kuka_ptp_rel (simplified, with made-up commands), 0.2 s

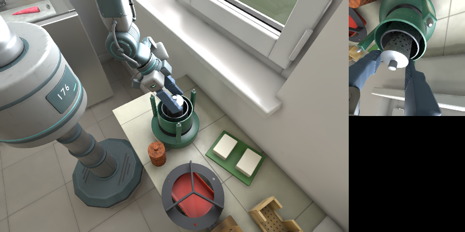R joints -4 48 132 0 -33 0, 535 35 1034, 54 4 -84, -7 100 0, 58. Torso joints 448. Camera 568 -368 1510, -6 55 -83, 100 9 -2

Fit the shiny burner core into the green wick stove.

PTP_REL {A1 -0.10, A2 1.18, A3 -0.37, A4 -0.16, A5 -0.79, A6 0.00}
GRIP(53.4)
